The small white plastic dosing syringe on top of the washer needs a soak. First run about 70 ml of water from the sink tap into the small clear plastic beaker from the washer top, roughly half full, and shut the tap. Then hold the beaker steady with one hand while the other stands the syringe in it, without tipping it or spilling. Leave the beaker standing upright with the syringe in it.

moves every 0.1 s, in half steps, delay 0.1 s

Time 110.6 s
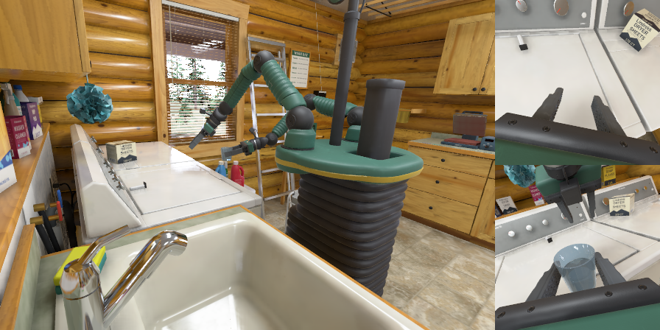C516 R470577571406528478477500597060e588506610 L425569568436577492482495598055e514466535

R475512435500498500500 L429524395506468485500e426530457
R475512435 L430524397507468484500e425536453
R475512435 L430524397506468482500e424544451
R477512434 L429524398506468482500
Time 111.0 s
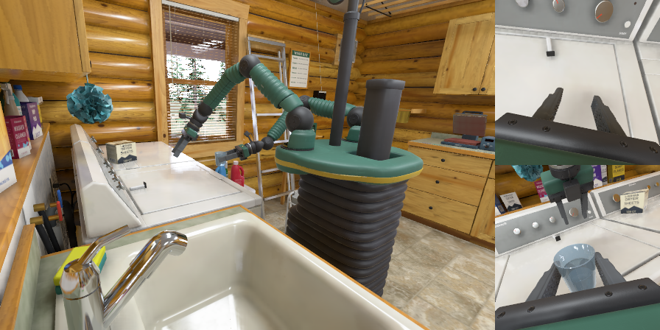C516 R464580558407528477476500597060e579509602 L409575546450585482458495591055e499473525

R478514435 L430524399506468482500
R478514438 L431524401507470484500
R477516441 L435526403506470485500
R482522447 L445534418505474488500
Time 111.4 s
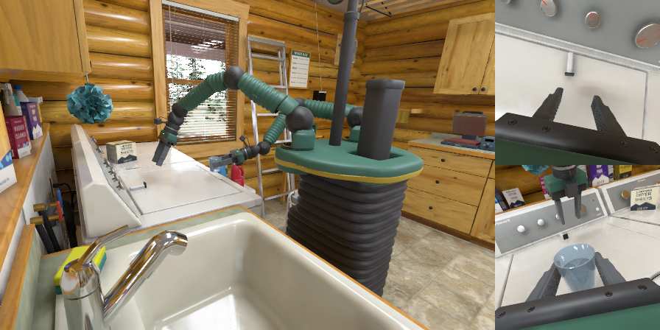C516 R458584544407528477476500597060e571512593 L394582525467591476438498579055e485488515

R487528459 L458546439504480492500
R494530477 L474550462502488496500
R500528490 L490548482
R506518498 L501526494
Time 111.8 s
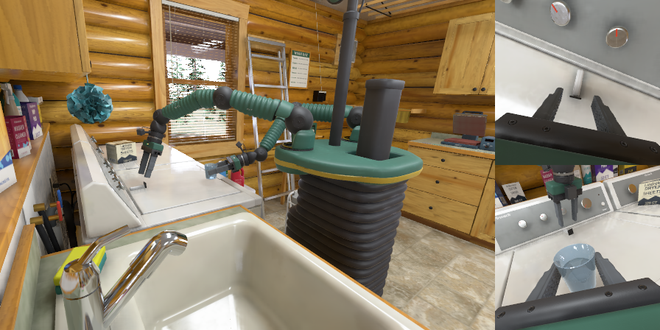C516 R456591538407528477476500597060e567519588 L388593515474593475430500572055e478505512

L504504499498500501500
hold
hold
hold
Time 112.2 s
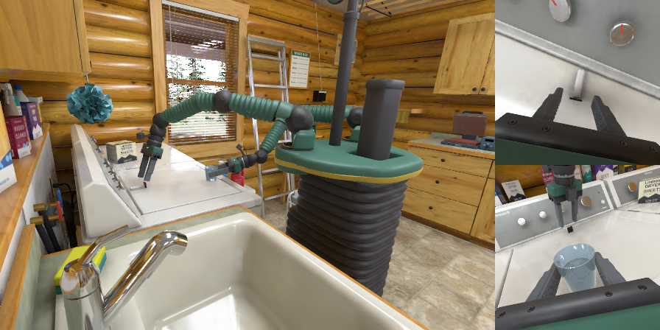C516 R456592538407528477476500597060e567520587 L388594515474593474430500572055e478506512

hold
hold
R504494502 L508496501
R505494503 L510496502
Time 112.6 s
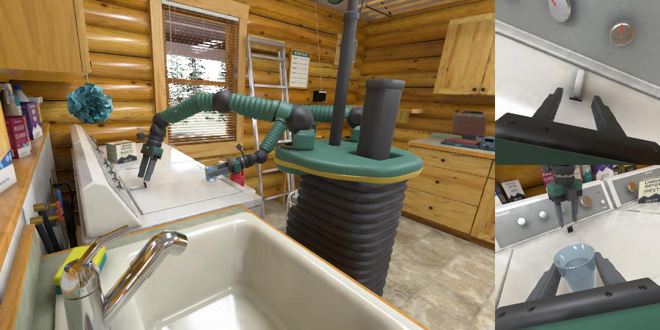C516 R456592538407528477476500597060e567519588 L388594515474593474430500572055e478506512

hold
hold
hold
R504504499 L506510501501500502495
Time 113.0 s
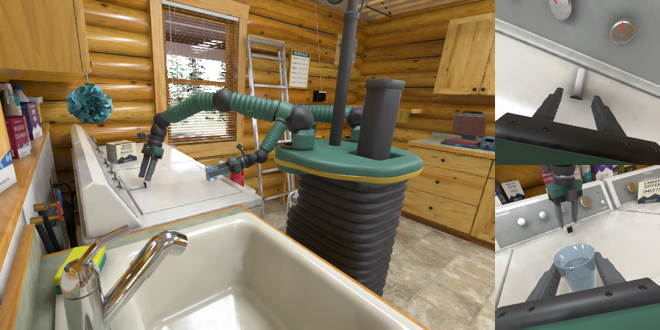C516 R456592539407528477476500597060e567519588 L388594516474593474430500572055e478506513

R504510499 L507526502501500502487
R504514499 L507532502500500500500
R503512500 L507530502500500500494
R502510499 L507524502
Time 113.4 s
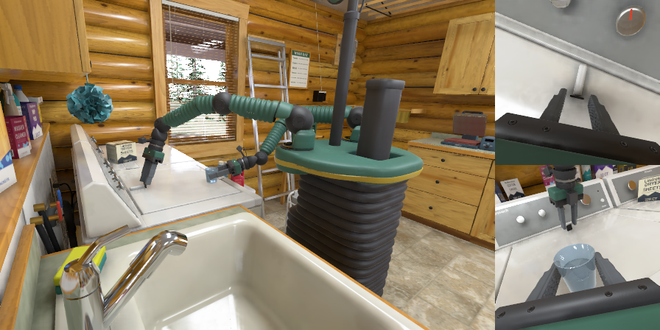C516 R457595539407528477476500597060e567522587 L388601516474593475430500572036e477509513

R503506497 L507516499
L506506498
R504502499
hold
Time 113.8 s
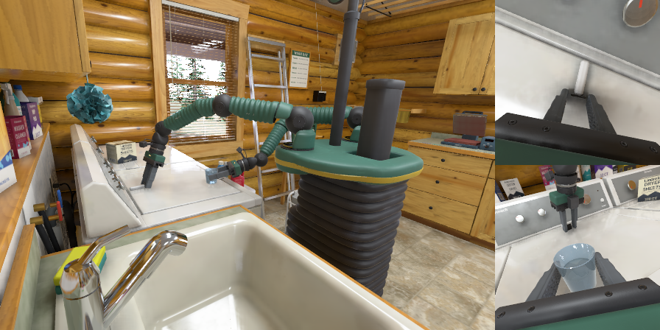C516 R456596539406527477477500597060e567523587 L389603516474593475430500572036e477511513

L504498499500500500487
hold
hold
L502498499
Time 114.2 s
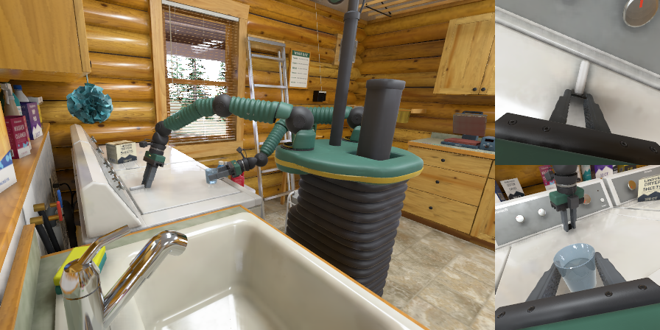C516 R456596539406527477476500597060e567523587 L389603516474593475430500572026e477511513

L502496499
L502476499
L503452500
L504436499
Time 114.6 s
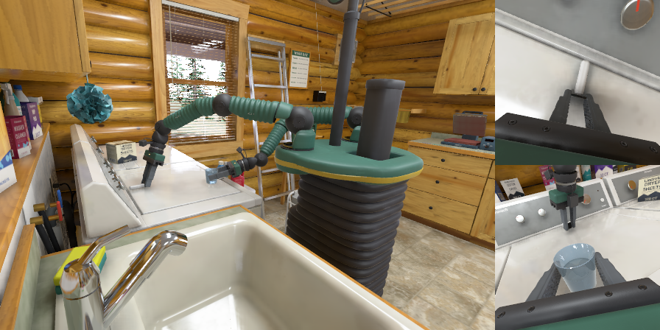C516 R456596539406527477476500597060e567523587 L389599516474593475430500572025e478508513

L504438499
L504460499
L504484499
hold
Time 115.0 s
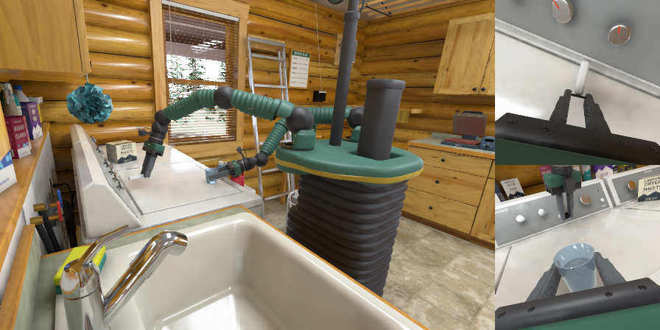C516 R456596539406527477476500597060e567523587 L389591516474593475430500572025e479502513

hold
hold
L526492507510500490500e495498478
L552486516522498479500
